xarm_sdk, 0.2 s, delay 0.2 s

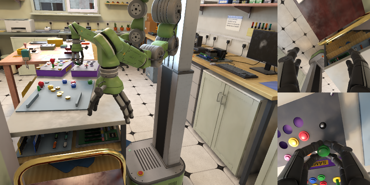R 470 -435 91, 0 0 -100, 51 86 0, 1, tips 19 -9 146, 18 8 146, -18 10 146, -18 -11 146. L 417 462 138, 0 0 -100, 79 -62 0, 126, tips 18 74 147, 18 -74 147, -18 -74 147, -18 74 147. Base. Camera 536 1050 494, -33 -85 -41, -94 34 3
right.set_servo_cartesian([470.2, -435.2, 91.1, 179.9, -0.3, 149.5])
right.set_gripper_position(6)
right.move_thumb(19.1, -8.9, 146.0)
right.move_index(18.4, 8.0, 145.7)
right.move_middle(-18.4, 9.6, 145.9)
right.move_ring(-18.4, -11.0, 145.9)
left.set_servo_cartesian([416.9, 462.2, 138.2, 180.0, 0.1, 52.0])
left.set_gripper_position(850)
left.move_thumb(18.4, 74.0, 146.6)
left.move_index(18.4, -74.1, 146.5)
left.move_middle(-18.4, -74.1, 146.5)
left.move_ring(-18.4, 74.1, 146.5)
base.move(0.0, 0.0, 0.0)

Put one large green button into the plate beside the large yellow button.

right.set_servo_cartesian([423.7, -531.1, 88.8, 180.3, -0.2, 162.7])
right.set_gripper_position(7)
right.move_thumb(18.1, -8.9, 146.1)
right.move_index(18.4, 9.1, 145.8)
right.move_middle(-18.4, 8.6, 145.9)
right.move_ring(-18.4, -9.2, 145.2)
left.set_servo_cartesian([416.7, 461.8, 138.4, 180.0, 0.1, 52.0])
base.move(0.1, 0.1, 0.0)
